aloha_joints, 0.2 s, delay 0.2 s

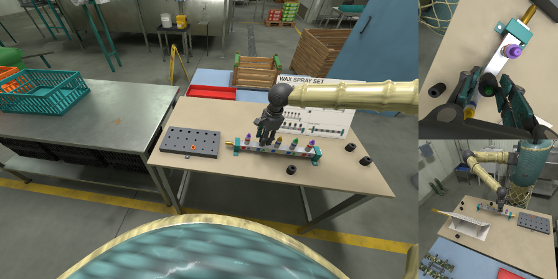R joints 112 45 61 115 99 71 139, 665 -169 70, 0 1 -100, 96 27 0, 43. Torso joints 642. Base. Camera 128 11 619, 66 10 -74, 15 -99 0
[1.953, 0.788, 1.057, 2.011, 1.727, 1.244, 2.422, 0.38, 0.642, 0.000, 0.000, 0.000]

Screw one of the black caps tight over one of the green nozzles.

[1.919, 0.799, 1.099, 2.012, 1.707, 1.271, 1.616, 0.38, 0.642, 0.000, 0.000, 0.000]
